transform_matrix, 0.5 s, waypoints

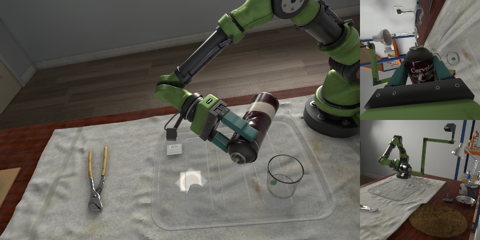R 330 219 206, -71 62 -33, 33 -12 -94, 64. Camera 397 540 615, 12 -71 -69, -98 1 -18
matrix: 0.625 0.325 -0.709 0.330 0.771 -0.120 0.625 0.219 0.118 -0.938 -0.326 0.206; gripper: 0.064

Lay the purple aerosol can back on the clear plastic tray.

matrix: 0.339 0.749 -0.568 0.410 0.931 -0.181 0.318 0.189 0.135 -0.637 -0.759 0.199; gripper: 0.054
